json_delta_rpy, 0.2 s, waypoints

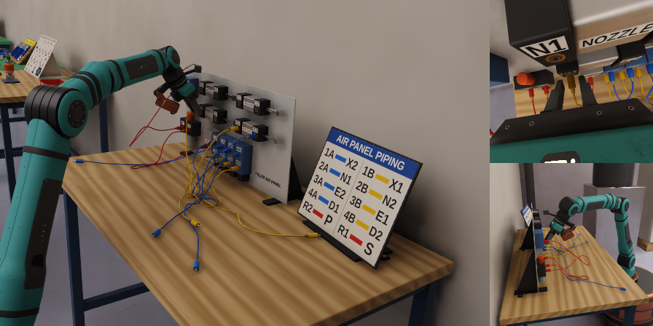R 712 616 214, 55 12 -83, 22 -98 0, 29. Base. Camera 193 -1059 617, 38 87 -32, 92 -38 5

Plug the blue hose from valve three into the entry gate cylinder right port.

{"arm": {"position": {"x": -6.2, "y": -1.5, "z": 7.4}, "rotation": {"roll": -0.1, "pitch": 0.1, "yaw": -0.1}}}
